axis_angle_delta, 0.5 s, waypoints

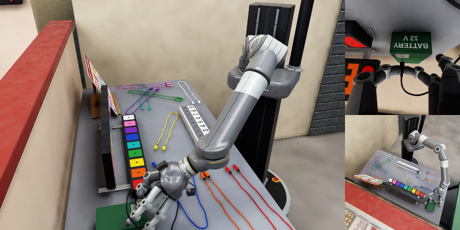R 895 -65 894, 50 -63 -59, 78 63 -2, 4, tips 0 -15 159, 30 94 177, 0 12 161, -30 93 177. Base. Camera 1370 367 1535, -74 -47 -48, -53 85 -1

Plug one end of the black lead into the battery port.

position: 0.1 -0.2 -1.2; rotation: -0.70 -0.71 -0.05 0.3; gripper: 0.0; thumb: 0.0 1.1 -0.6; index: 0.0 0.1 0.0; middle: 0.0 -1.8 -1.0; ring: 0.0 0.0 0.0
base: 0.0 0.0 0.0
